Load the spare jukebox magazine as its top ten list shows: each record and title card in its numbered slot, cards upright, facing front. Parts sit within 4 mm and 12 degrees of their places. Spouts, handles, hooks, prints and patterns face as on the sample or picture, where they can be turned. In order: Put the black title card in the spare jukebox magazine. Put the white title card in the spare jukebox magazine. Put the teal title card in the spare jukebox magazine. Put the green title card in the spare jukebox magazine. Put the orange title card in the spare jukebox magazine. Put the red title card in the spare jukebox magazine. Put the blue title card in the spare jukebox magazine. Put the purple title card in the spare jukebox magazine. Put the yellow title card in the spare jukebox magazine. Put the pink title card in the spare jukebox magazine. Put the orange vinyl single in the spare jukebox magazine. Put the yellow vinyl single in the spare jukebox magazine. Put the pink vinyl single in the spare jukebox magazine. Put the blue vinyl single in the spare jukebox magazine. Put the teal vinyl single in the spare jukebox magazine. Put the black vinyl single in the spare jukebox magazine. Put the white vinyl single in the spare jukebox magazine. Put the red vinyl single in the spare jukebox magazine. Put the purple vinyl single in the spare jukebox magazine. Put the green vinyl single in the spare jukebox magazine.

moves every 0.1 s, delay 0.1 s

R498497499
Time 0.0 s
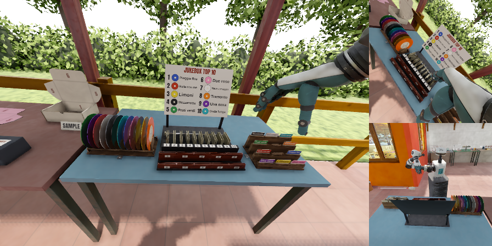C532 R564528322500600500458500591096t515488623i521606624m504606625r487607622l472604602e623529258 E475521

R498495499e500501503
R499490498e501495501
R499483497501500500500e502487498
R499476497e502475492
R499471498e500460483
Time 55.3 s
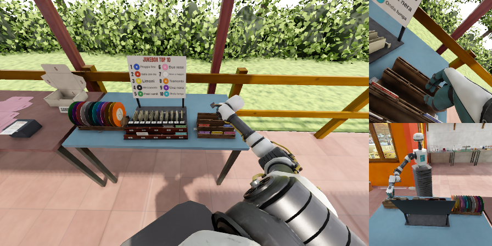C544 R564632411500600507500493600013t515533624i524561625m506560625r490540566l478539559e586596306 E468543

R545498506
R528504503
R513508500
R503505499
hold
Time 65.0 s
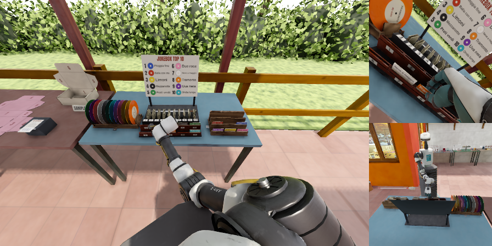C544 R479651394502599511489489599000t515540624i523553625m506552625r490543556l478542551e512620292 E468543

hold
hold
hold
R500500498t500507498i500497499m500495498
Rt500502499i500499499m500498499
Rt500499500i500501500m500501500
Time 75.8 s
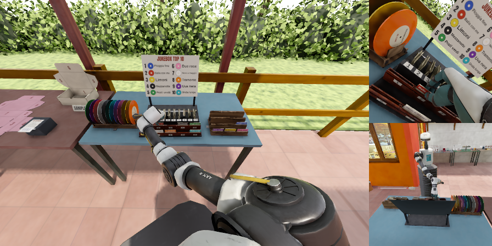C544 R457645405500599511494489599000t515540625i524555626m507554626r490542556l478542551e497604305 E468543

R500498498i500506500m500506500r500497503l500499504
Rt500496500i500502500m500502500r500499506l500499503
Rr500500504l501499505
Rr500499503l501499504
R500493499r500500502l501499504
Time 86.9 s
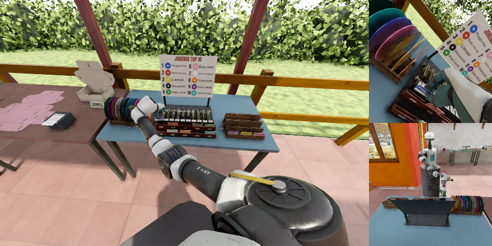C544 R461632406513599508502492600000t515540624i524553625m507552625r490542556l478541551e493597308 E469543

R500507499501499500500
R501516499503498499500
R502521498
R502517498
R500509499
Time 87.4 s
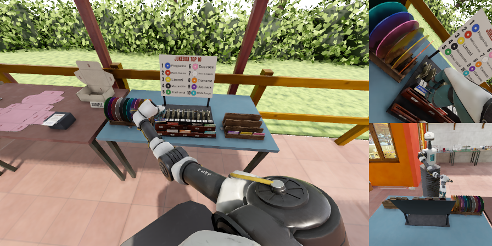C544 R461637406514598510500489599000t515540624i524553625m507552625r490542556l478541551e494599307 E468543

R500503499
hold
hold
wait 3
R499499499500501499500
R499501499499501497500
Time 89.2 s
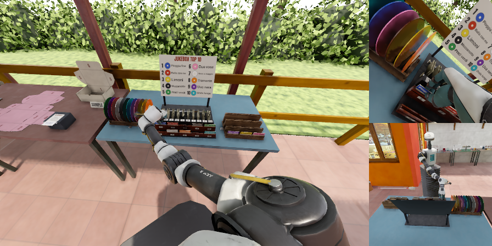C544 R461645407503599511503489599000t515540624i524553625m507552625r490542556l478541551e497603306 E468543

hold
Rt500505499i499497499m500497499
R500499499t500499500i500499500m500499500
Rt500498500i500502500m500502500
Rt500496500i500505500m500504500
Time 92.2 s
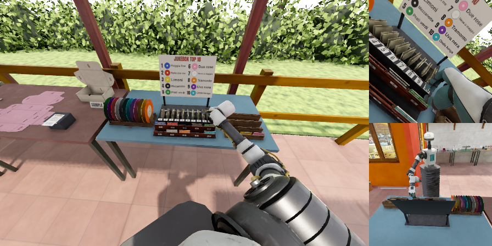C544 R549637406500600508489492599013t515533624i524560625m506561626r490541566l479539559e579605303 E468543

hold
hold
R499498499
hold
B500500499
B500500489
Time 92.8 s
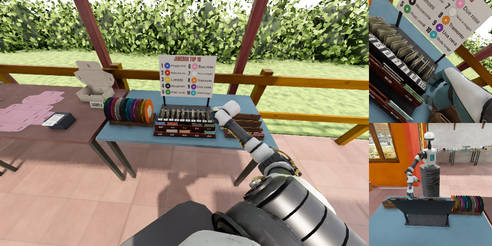C544 R553637406499600508488492599013t515533624i524560625m506561626r490541566l479539559e586600303 E468543

B499499471
B498498454
B497498446
B497498449
B498498461
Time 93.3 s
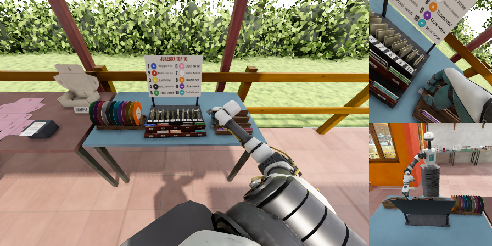C544 R554637406499600508488492599013t515533624i524560625m506561626r490541566l479539559e586600302 E469543

B499499481
hold
hold
hold
hold
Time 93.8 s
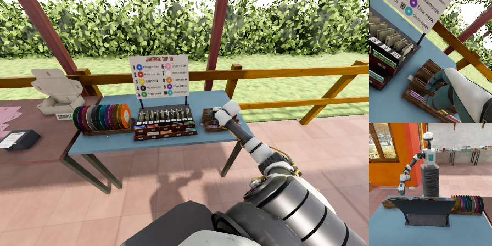C544 R553637406499600508488492599013t515533624i524560625m506561626r490541566l479539559e586600303 E468543

hold
R500507499
R500517499
R500525499
R500525499
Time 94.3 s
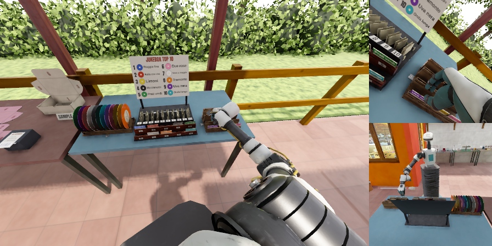C544 R553641406499600508488492599013t515533624i524560625m506561626r490541566l479539559e584602302 E468543

R500522499
R499516499t500505500i500495500m500494500
R499508499
Rt500505500i500494500m500494500
R500499499t500505500i500494500m500494500
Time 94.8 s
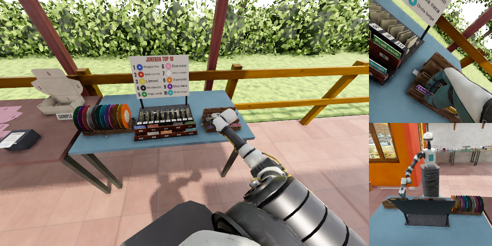C544 R553650406499600508488492599005t515536625i524557626m506557626r490541566l479539559e580606300 E468543

Rt500505500i500495500
Rt500501499i499498499m500499499
Rt501506497i499497498m500498497l500500499
Rt501511496i498496498m500496497r500500497l500500498
Rt501512496i499495498m500495498l501500497
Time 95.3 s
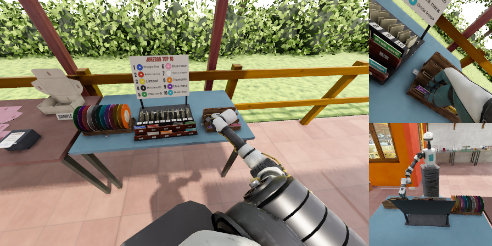C544 R554651406499600508488492599000t515539624i524553625m506553625r490541566l479539559e580606300 E468543

R499497499m500495498r500500497
R499491499r500500497l501501497
R499482499
R500468499r500500497l500500498
R497458498i498495498r500501497l500500498
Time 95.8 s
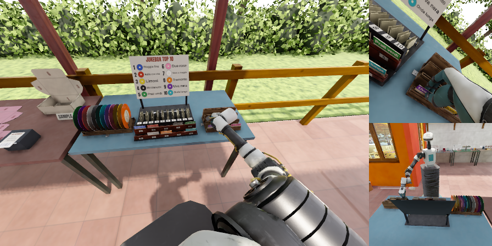C544 R554648406499600508488492599000t515540624i524553625m507553625r490541561l479540555e581605301 E468543

R483459496500500499500
R465470492500500498500
R449483490500499497500r500501498l500501499
R441492488501499497500
R437498488501499496500
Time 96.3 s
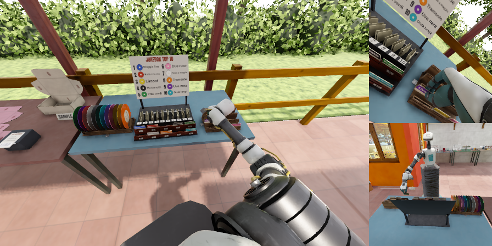C544 R543633404501600508488492599000t515540624i524553625m507553625r490542558l479540553e577606304 E468543

R437499488500499496500r499501499l500501499
R439499488500499496500
R439499488501499496500
R439499487501499496500
R440501487501499496500
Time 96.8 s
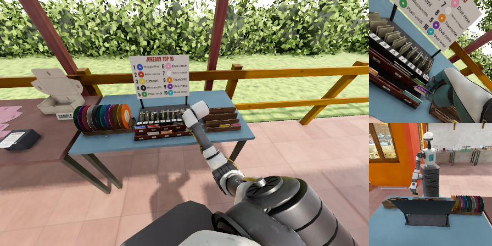C544 R514633398507599509486492599000t515540624i524553625m507553625r489543556l478541551e542619302 E468543

R452515489
R466529492500499498500
R484532496
R494525498
R500514499
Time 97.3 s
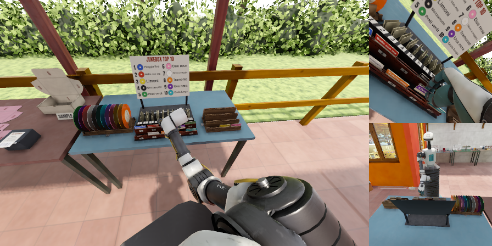C544 R494642394512599510484492598000t515540624i524553625m507553625r489543556l478541551e521621296 E468543

hold
hold
hold
hold
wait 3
R499499499501501499500
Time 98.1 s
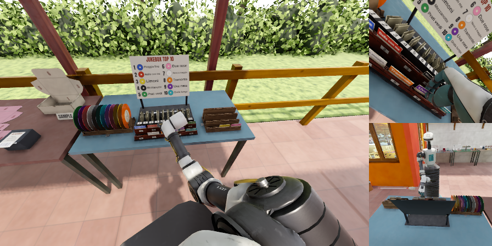C544 R494646394512599510484492598000t515540624i524553625m507553625r489543556l478541551e521621294 E468543

R499501499502502498500
R498503500
R498504500
R497504500500500501500
R498504499499500503500
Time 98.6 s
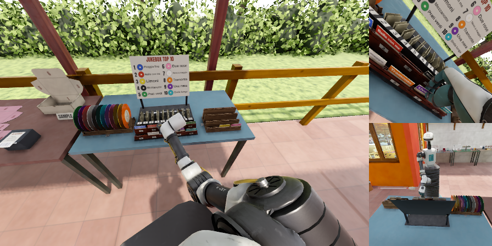C544 R493648395513598511486491599000t515540624i524553625m507553625r489543556l478541551e520621294 E468543

R501505498499500508500
R504506499499500512500i499496499m499494497
R504504499499500509500
R502501499
R500498499500500501500
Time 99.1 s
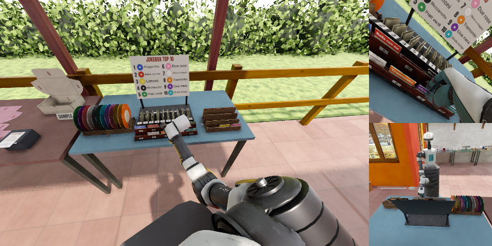C544 R493651395501600509487491599000t515540624i524553626m506553625r489543556l478541551e525623294 E468543

hold
hold
hold
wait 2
R500499499
R500500499
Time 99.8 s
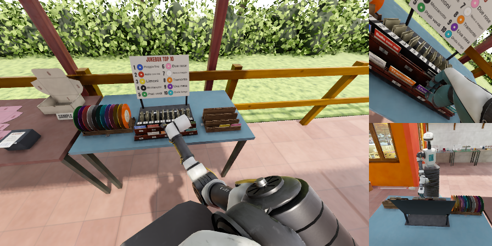C544 R494651395501600509487491599000t515540624i523553626m506553625r489543556l478541551e525623294 E468543

hold
hold
hold
R500498498506500501500t501507498i500496499m500496498
R500499497510500501500t500502499i500499499m500499499
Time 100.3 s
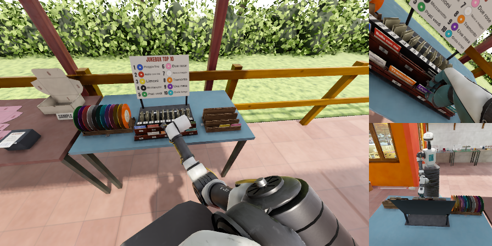C544 R494651395501600509487491599000t515540624i524553626m506553625r489543556l478541551e525623294 E468543

R500500497509499501500t500499500i500501500m500501500
Rt500497500i500504500m500503500
Rt500496500i500504500m500504500
Ri499503500
R499498499t500499500i500503500m500502500r500499502l500499501
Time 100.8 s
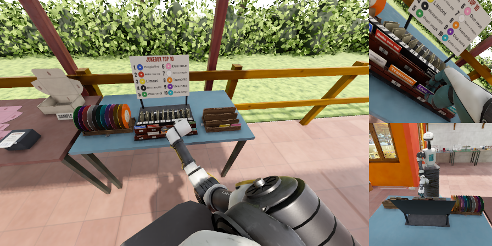C544 R494651395499598519486481597005t515536624i524557626m506557625r489543556l478541551e527625289 E468543

Rm500501500r501497504l501498505
Rt500499500r500498506
R499497498t500499500r500499504
Rl500500502
Rr500500502l500500502
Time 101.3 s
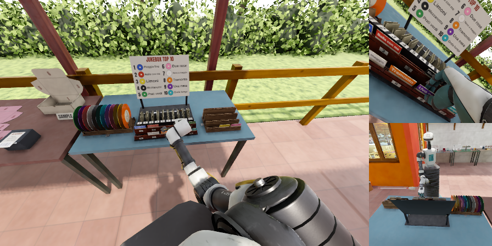C544 R494651395499598519486481597009t515535624i524559626m506558625r490540562l479539556e527625289 E468543

hold
Rr500500502l501500502
Rr500500502
R500494499r500500502
R500486499l500500501
R500477499
R500471499
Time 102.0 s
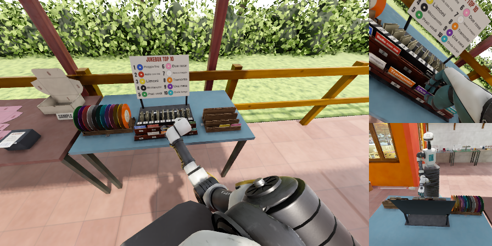C544 R494648395499598519486481597009t515535624i524559626m506558625r490540566l479539560e527625290 E468543

R505471500
R514474501
R529481503499501500500
R544489506498501500500
R555496508497501500500
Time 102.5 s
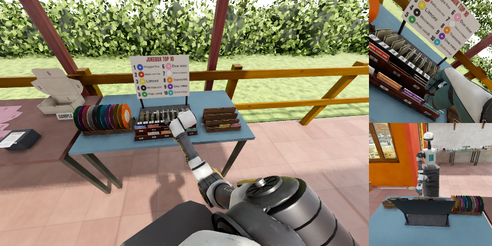C544 R501637396499598518487482597009t515535624i524559626m506558625r490540566l478539560e531623294 E468543

R559498509
R559498508498500500500
R558498508498500500500
R559498508498500500500
R558497509498501500500
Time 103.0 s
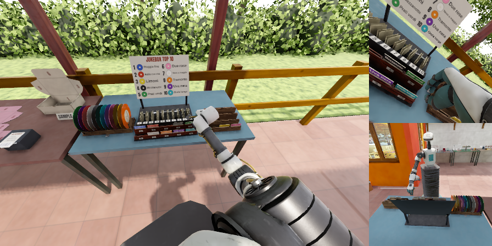C544 R529637400499599514487486598009t515535624i524559626m506558625r490540566l478539560e561617299 E468543

R559497509498501500500t500498500i500502500m500502500
R559497509498501500500
R559498509498500500500i500501500m500502500
R558498509498500500500
R555501508498501500500
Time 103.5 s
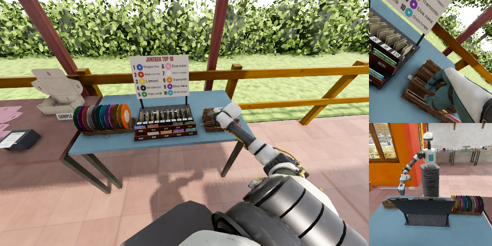C544 R557637405499599510488490599012t515533624i524561626m507560625r490540566l478539560e589598301 E468543

R549508507498501500500
R535515505
R518518502499500500500
R504515500
R499507499
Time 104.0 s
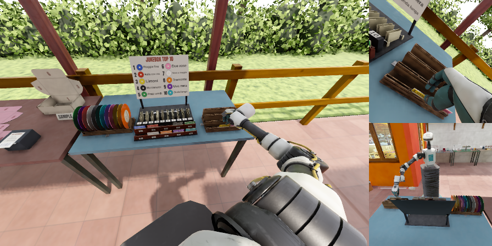C544 R575643408499600508489492599012t515533624i524560626m507561625r490540566l478539560e596588301 E468543

hold
hold
R499504499
R499510499
R499514499
